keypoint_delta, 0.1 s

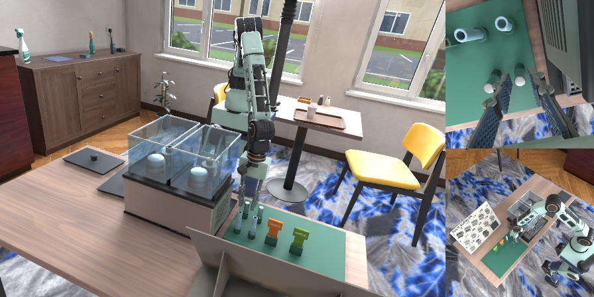R 160 612 844, 0 100 0, -93 0 37, 32. Base. Camera 691, 5 44 90, 99 -11 0

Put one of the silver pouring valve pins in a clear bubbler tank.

R499503501505501497497501500 B500500500
